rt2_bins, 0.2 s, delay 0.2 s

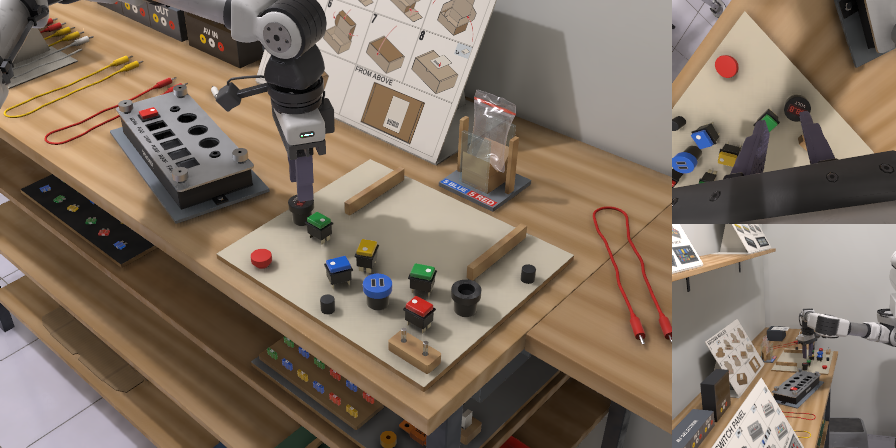R 643 -135 87, 0 2 -100, 56 83 1, 37. Base. Camera -36 -823 736, 59 54 -60, 66 -75 -4

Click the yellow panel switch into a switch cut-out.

0 126 98 121 128 128 94 170 128 128 128
